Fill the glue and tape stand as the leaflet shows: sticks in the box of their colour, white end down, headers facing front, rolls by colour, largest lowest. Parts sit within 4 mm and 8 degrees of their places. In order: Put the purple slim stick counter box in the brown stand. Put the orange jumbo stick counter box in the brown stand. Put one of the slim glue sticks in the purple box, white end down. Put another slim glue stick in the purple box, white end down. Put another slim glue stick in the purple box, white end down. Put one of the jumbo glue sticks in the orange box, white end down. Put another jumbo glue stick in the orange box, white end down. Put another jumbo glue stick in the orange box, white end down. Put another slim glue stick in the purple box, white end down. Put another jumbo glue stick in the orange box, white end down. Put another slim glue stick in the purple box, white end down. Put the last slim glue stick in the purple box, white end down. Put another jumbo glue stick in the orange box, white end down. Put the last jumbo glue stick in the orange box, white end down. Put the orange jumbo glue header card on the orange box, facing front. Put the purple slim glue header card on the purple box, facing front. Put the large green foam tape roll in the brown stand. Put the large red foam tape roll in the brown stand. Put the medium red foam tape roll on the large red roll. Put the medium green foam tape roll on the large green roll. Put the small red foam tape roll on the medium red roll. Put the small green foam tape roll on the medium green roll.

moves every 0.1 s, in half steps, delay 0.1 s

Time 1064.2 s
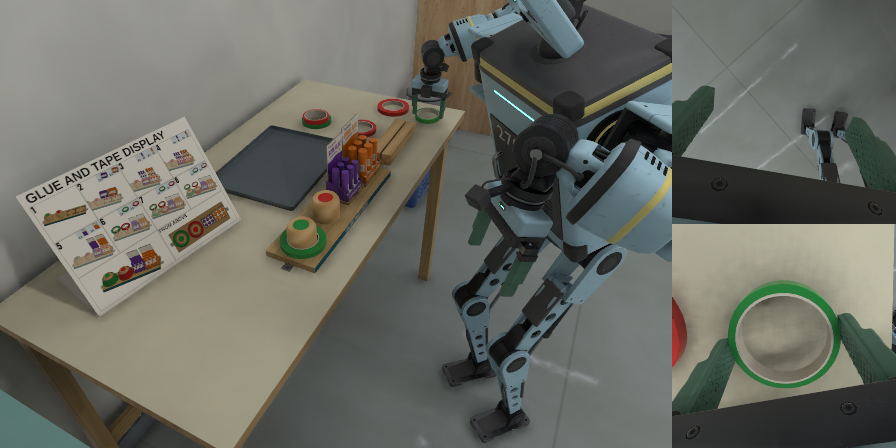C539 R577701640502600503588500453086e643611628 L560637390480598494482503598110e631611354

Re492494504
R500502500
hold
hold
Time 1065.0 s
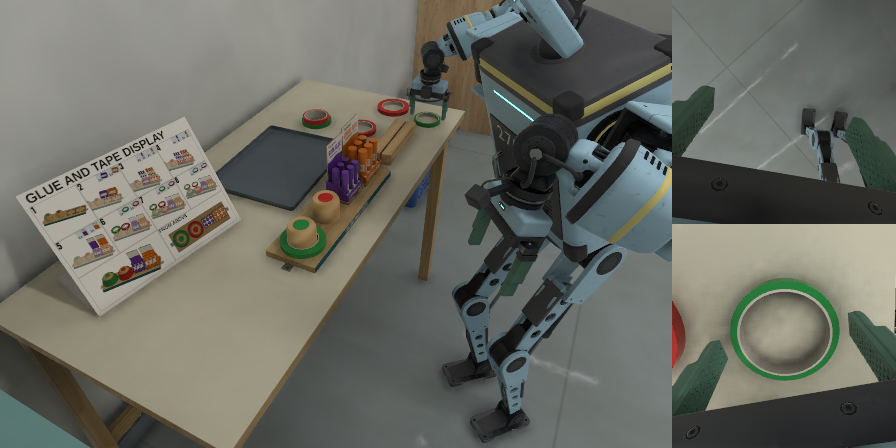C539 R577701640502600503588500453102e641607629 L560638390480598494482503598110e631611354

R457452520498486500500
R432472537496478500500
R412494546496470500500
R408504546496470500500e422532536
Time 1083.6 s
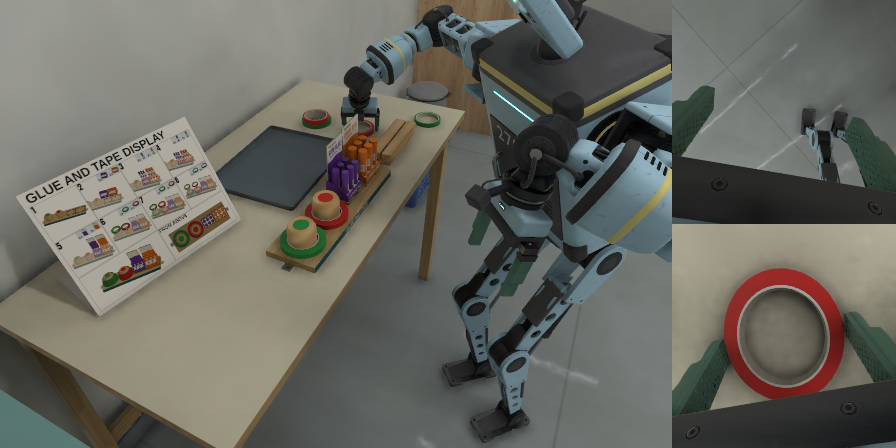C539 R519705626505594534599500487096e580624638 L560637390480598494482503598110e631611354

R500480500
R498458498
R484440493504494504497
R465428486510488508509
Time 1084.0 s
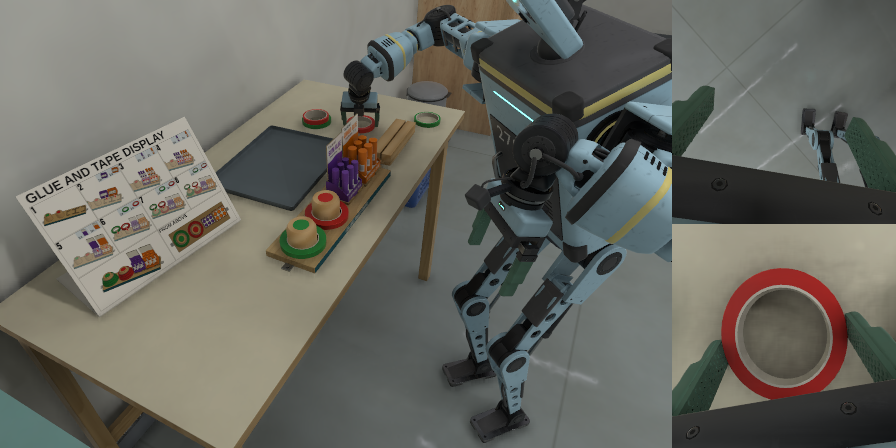C539 R518699626504594534599500487097e581624639 L560637390480598494482503598110e631611354

R447424470513482511500
R434430455513480515500
R431436443511482520500
R435440433507484520500
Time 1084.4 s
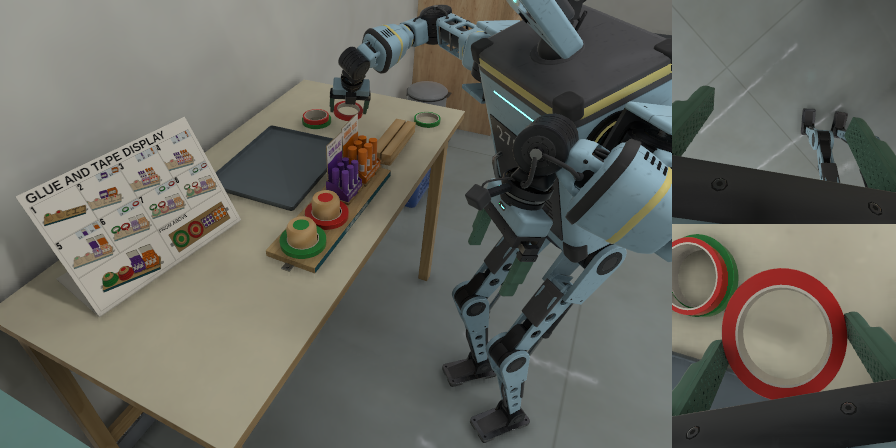C539 R506683619489590542599511501096e576623637 L560637390480598494482503598110e631611354

R440446425503488520500
R442452417497490522500
R448458412493494522500
R452462408489496521500e445478473
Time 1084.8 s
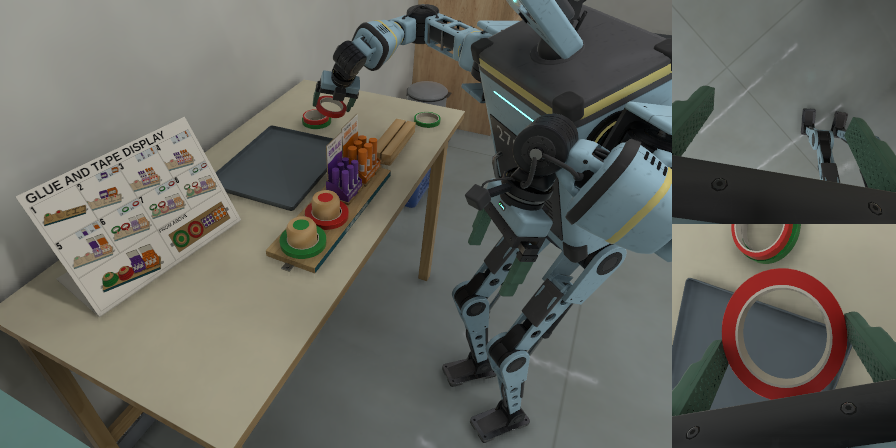C539 R493671602471587541596527510096e565621633 L560637390480598494482503598110e631611354

R453466404487498517500e440478463
R455468402487500515500e438480459
R459478402486504511500
R457480402484506509500
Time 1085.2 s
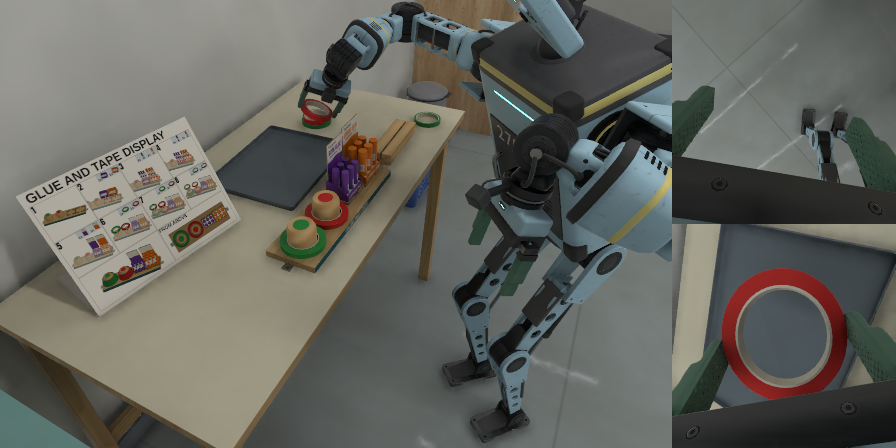C539 R483664581461586533592539507096e551616625 L560637390480598494482503598110e631611354

R459486400484508505500
R461492398484510499500
R463494398484512495500e436484421
R467496397486514493500e442482417
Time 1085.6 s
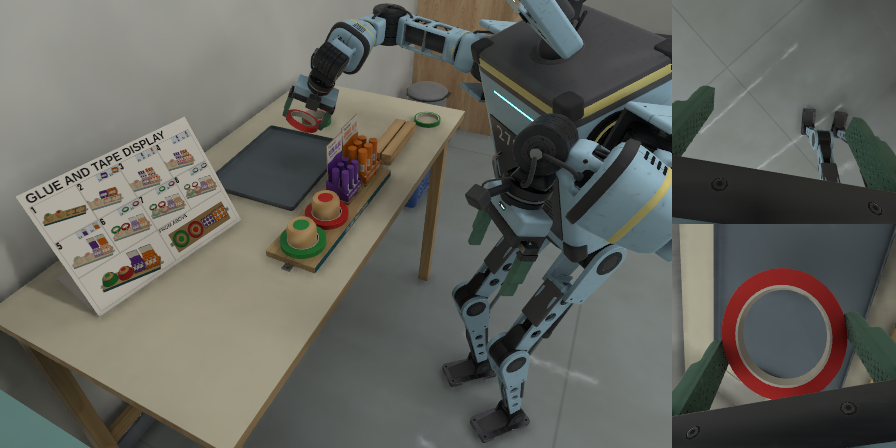C539 R474661559462589526591540495096e537614611 L560637390480598494482503598110e631611354

R469494397486516491500
R469492397483516489500
R473486399483514489500
R479478399483514489500
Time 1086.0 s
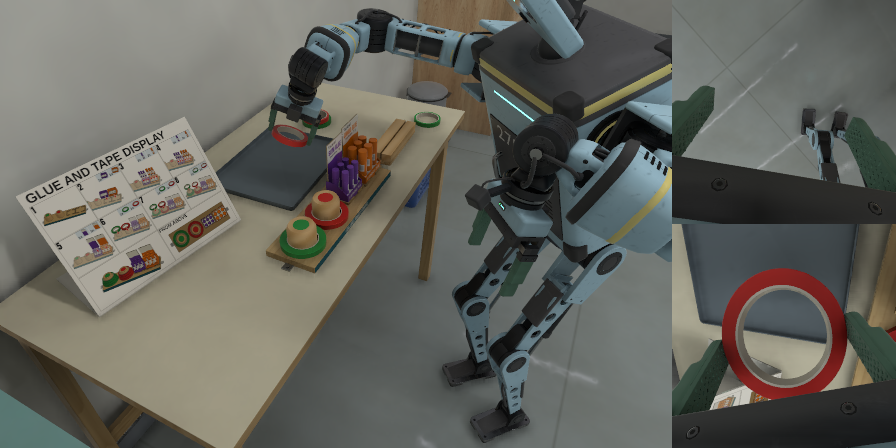C539 R467659536472594519593531480096e525611592 L560637390480598494482503598110e631611354

R497482400487516485500
R520498407493516478500e480496411
R547526426503516476500e486504425
R565548445511518473500
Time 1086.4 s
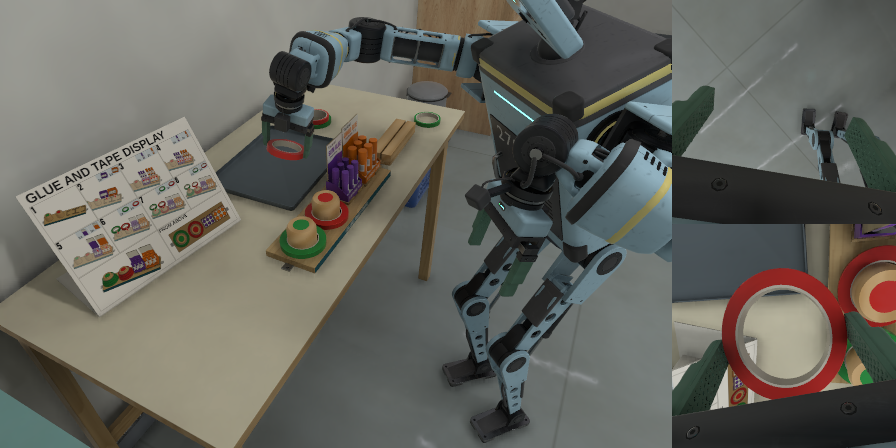C539 R468657515488598515593516467096e518610571 L560638390480598494482503598110e631611354

R576562460515518473500
R577568470517516475500
R569568479517512479500e498526466
R557564483513510483500e498514468
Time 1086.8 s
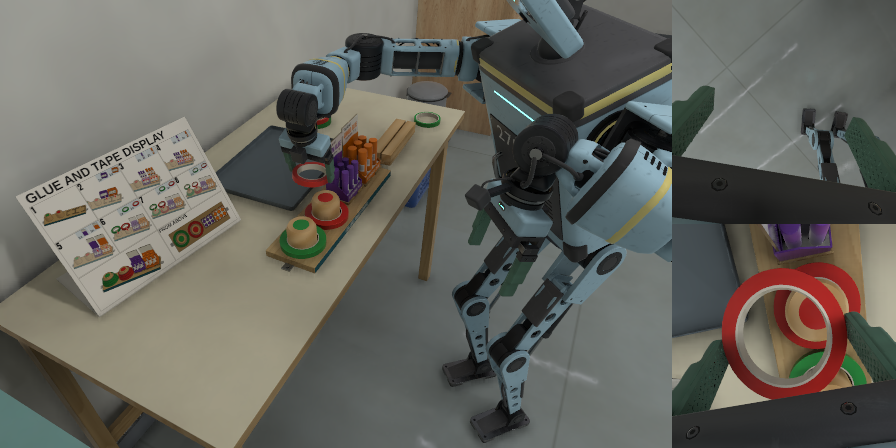C539 R484671507510596526590503456096e517616559 L560637390480598494482503598110e631611354

R534552490508506490500e499514480
R512538497
R502522502
hold
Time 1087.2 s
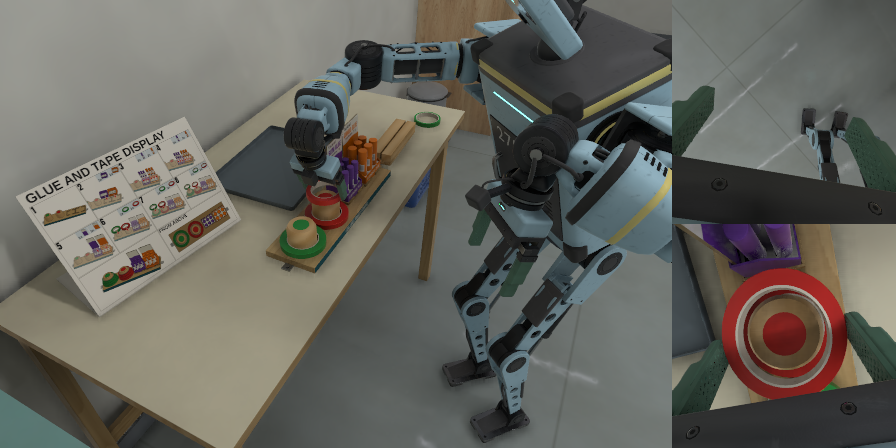C539 R490681505517594531588500453096e517620555 L560637390480598494482503598110e631612354

hold
hold
R498506500
R498512500
R500512500502500498500
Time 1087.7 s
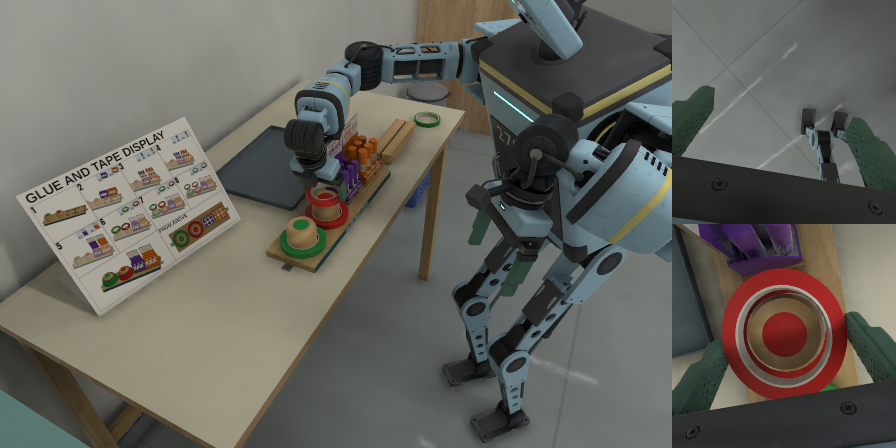C539 R490682505517594531588500453096e517621555 L560637390480598494482503598110e631612354

R500510500
R500510500500500500500
R500508500
R500508500
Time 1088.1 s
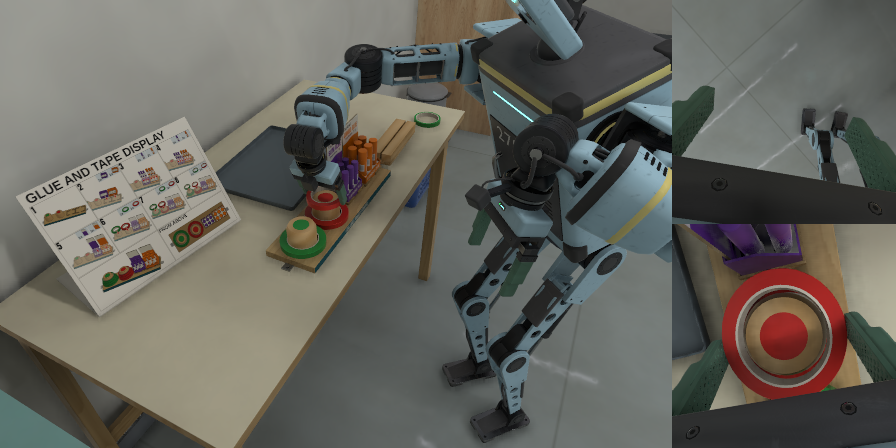C539 R490685505517593531588499453096e517622554 L560637390480598494482503598110e631612354

R500508498
R500508498
R500510500
R502512500
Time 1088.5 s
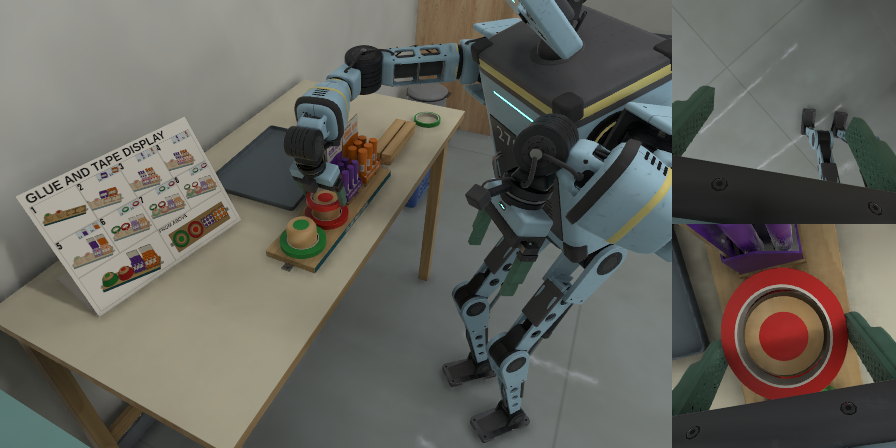C539 R490686505517593531588500453097e517623554 L560637390480598494482503598110e631612354

R502512500
hold
hold
hold
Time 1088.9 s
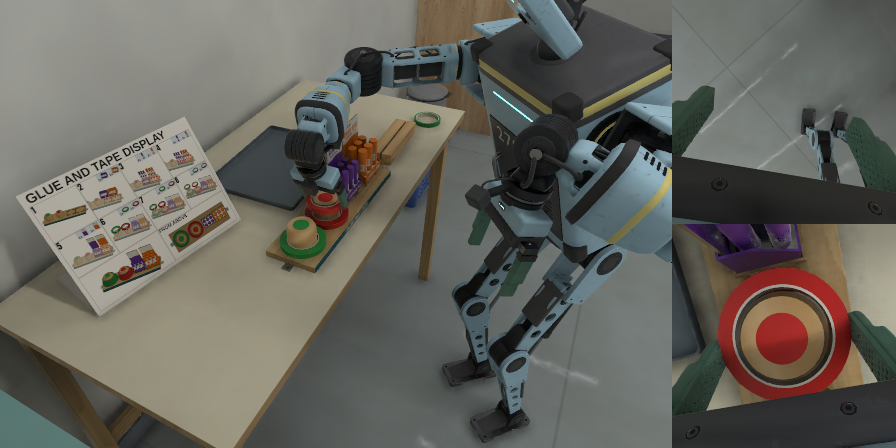C539 R490688505517593531588499453101e517624554 L560637390480598494482503598110e631612354

R498500500500500500493
hold
R500502500
R502512500
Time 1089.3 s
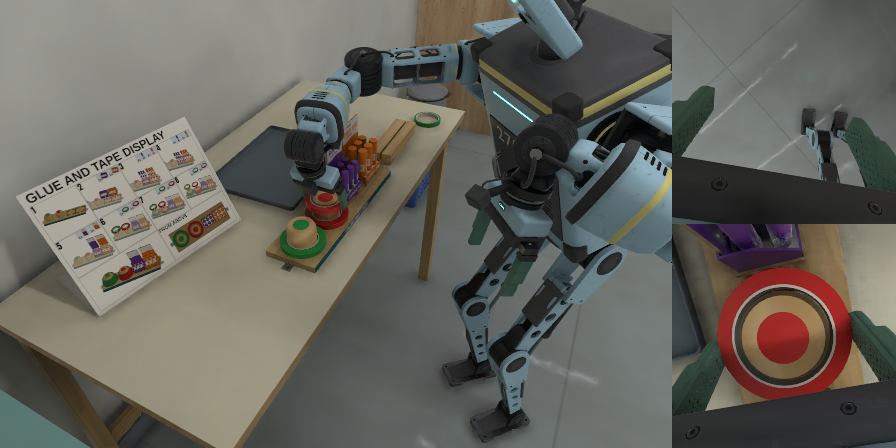C539 R490688505517593531588499453102e517624554 L560637390480598494482503598110e631612354

R502524500
R500528500
R500526500
R500520500
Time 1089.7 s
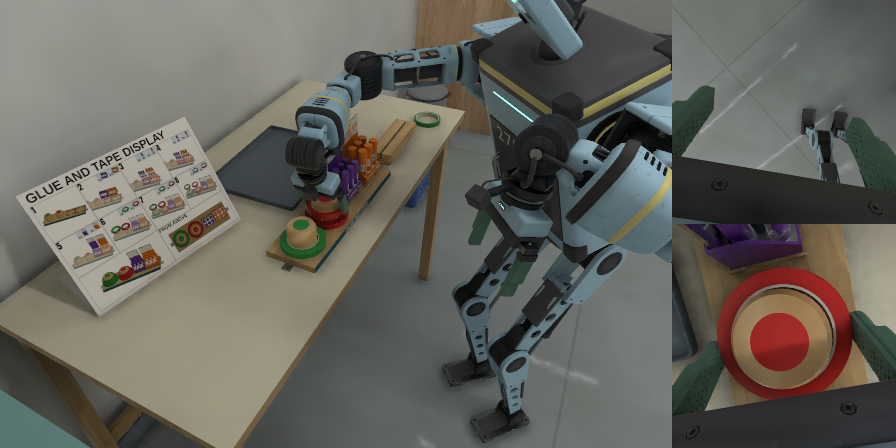C539 R490693505517593531588499453103e517627553 L560637390480598494482503598110e631612354

R500514500500500500510
hold
R500502500
hold
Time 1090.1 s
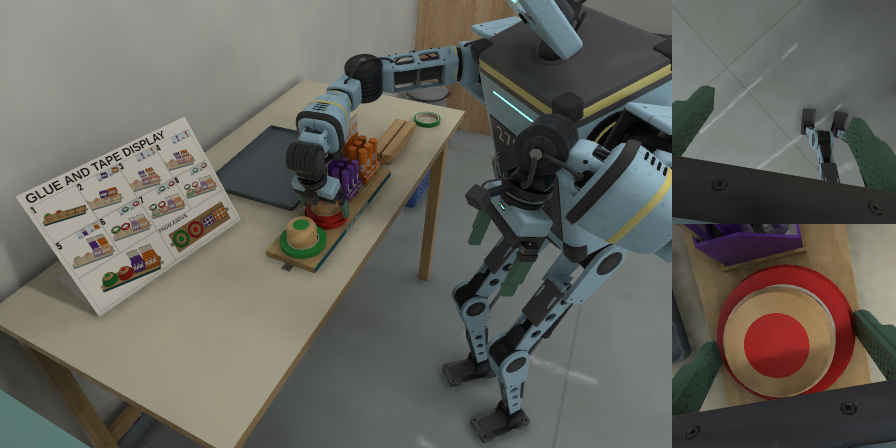C539 R490695505517593531588499453110e517628553 L560637390480598494482503598110e631612354

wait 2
R500480500
R500458500
R498440500e500462510
R492432502500500500493
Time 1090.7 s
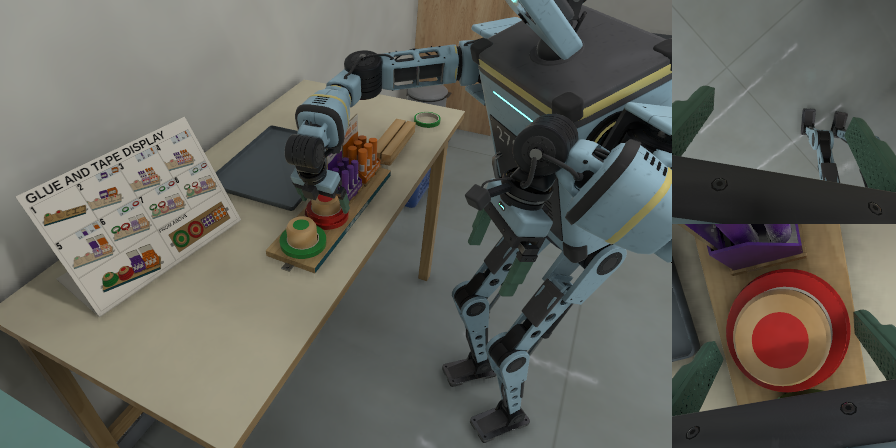C539 R490689505517593531588499453110e517626553 L560637390480598494482503598110e631612354

R467434516498502502500
R441448531496506504500
R428460549494508506500
R427472566494508506500
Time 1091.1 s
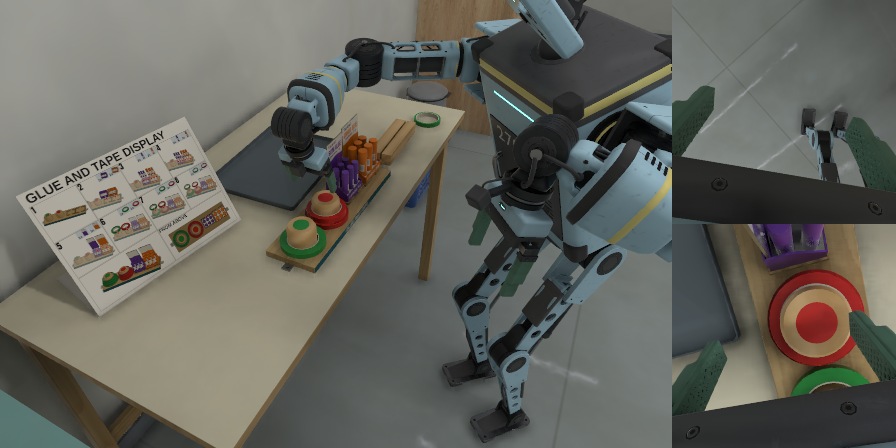C539 R481676510516595529587501451103e517619555 L560637390480598494482503598110e631611354

R436480579494508506500e502486542
R448484589494506506500e503484554
R460486594494506506500
R471492599496506504500
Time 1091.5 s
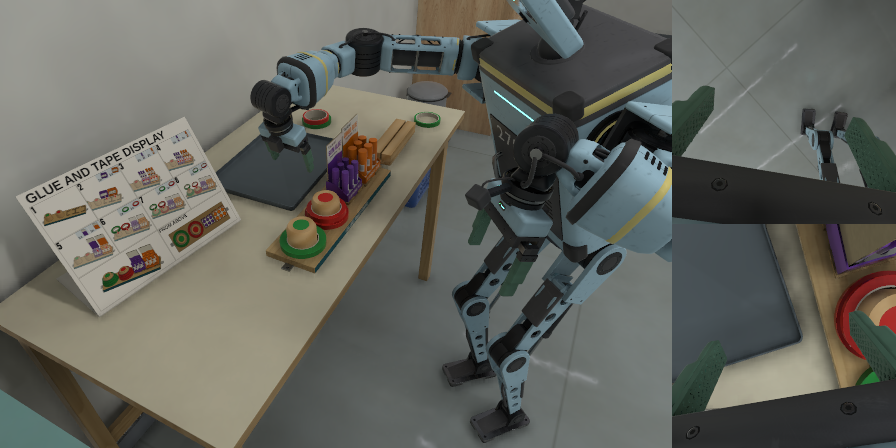C539 R468671528513596523584502446103e517616564 L560637390480598494482503598110e631611354

R479496601496506504500
R483498603496506504500
R489498603496506504500e521496573
R491500605496504504500e525494571
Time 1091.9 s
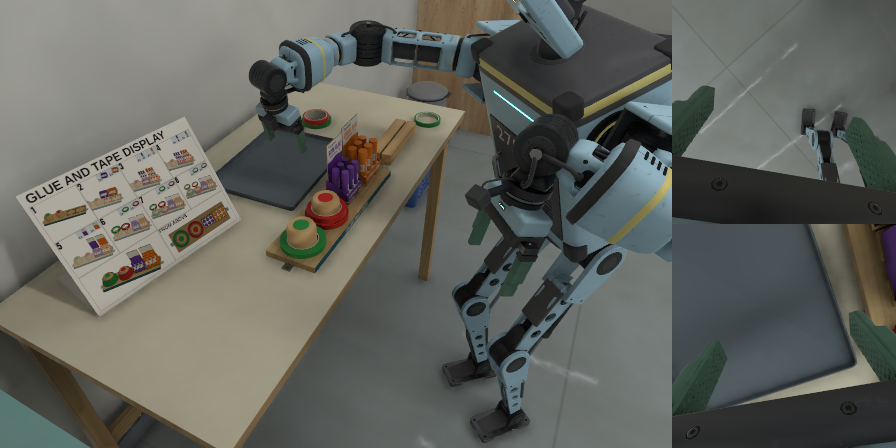C539 R464671550511598519581503442103e520616581 L560637390480598494482503598110e631611354

R491500605496504504500
R491498603496506502500
R493500604496506502500
R493502604496506504500
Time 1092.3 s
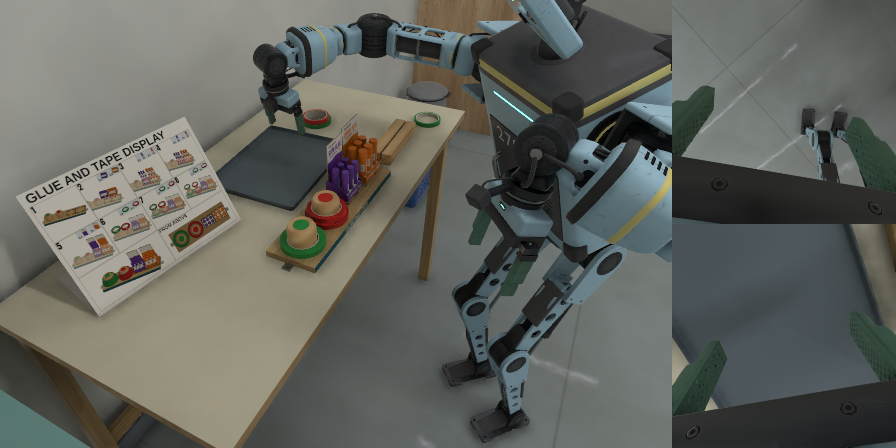C539 R462671573509598516579503439103e526615595 L560637390480598494482503598110e631612354

R493500604496506504500
R493500602496504502500e521496531
R493502602496504502500
R495504602494506504500
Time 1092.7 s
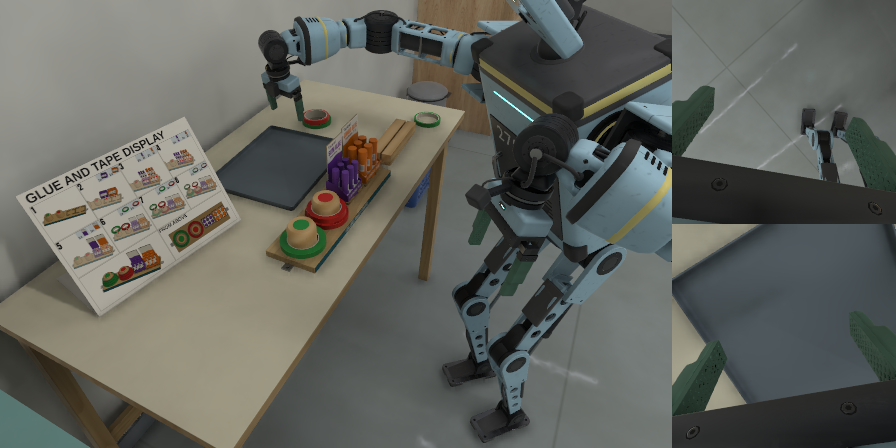C539 R461671596507599512577502436103e531616604 L560637390480598494482503598110e631611354

R505510604494508504500
R511514602496506504500
R521524597496506504500
R530532593494508504500
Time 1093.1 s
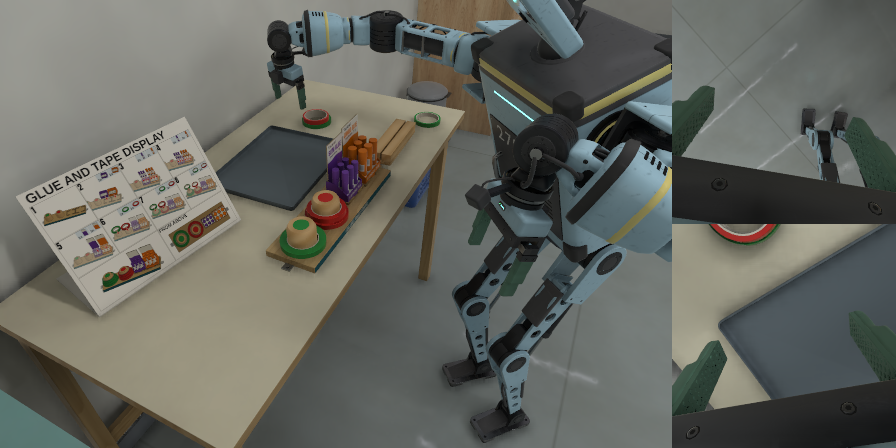C539 R462673619504600507573502432103e535618610 L560637390480598494482503598110e631611354

R540538586494508504500
R548544576494506504500
R551546562494506504500
R550544550494506504500
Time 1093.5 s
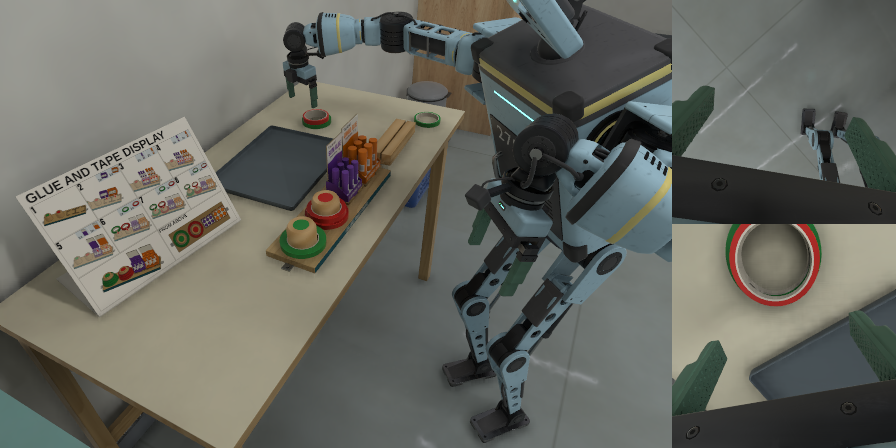C539 R471683637501600503569501428103e544622619 L560637390480598494482503598110e631611354

R540536532496504502500
R527524519498502500500
R512512507498502500500
hold
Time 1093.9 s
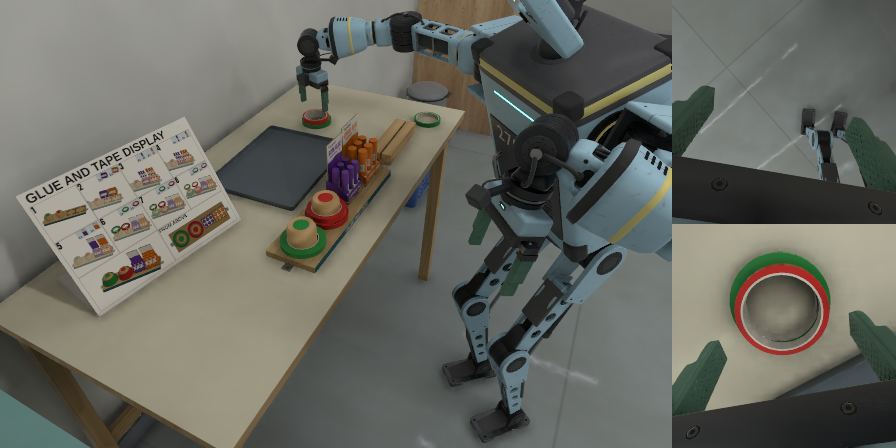C539 R479689643500600500567500426103e552624626 L560637390480598494482503598110e631611354

hold
R500500500
R500502500
R500516502
R500530504
R500538502500498500500e492504494
